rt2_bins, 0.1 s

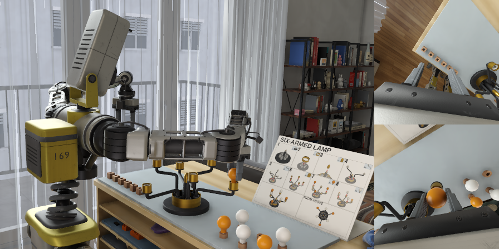R 523 -210 164, -1 2 -100, -20 -98 -2, 44. L 391 349 268, 0 1 -100, 43 -90 0, 60. Base. Camera -500 -1215 613, 61 77 -18, 79 -62 3

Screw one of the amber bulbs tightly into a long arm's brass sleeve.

0 128 128 128 128 128 86 159 128 128 128 128 128 128 116 128 128 128
